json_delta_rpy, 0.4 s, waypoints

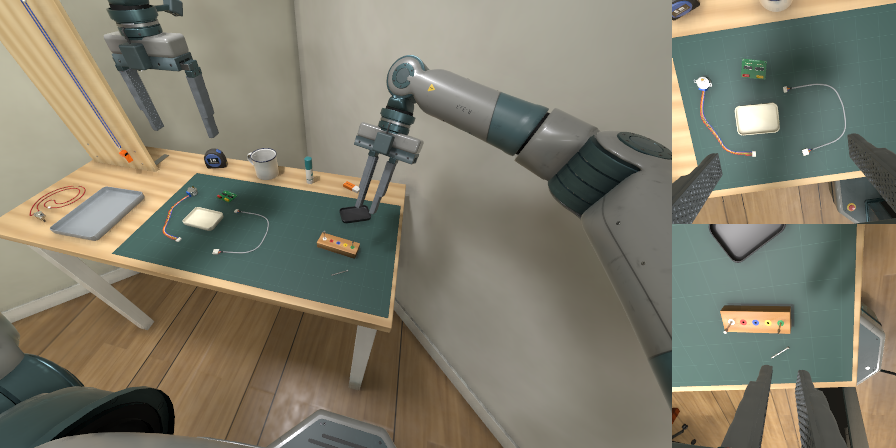R 579 59 160, -42 17 -89, -30 -95 -4, 24. L 581 474 296, 0 0 -100, 0 -100 0, 128. Camera 134 21 559, 67 17 -72, 24 -97 0

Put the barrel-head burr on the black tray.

{"right": {"position": {"x": 9.6, "y": 92.4, "z": -84.3}, "rotation": {"roll": 3.3, "pitch": 18.3, "yaw": -11.9}}, "left": {"position": {"x": 0.1, "y": 0.0, "z": 0.0}}}
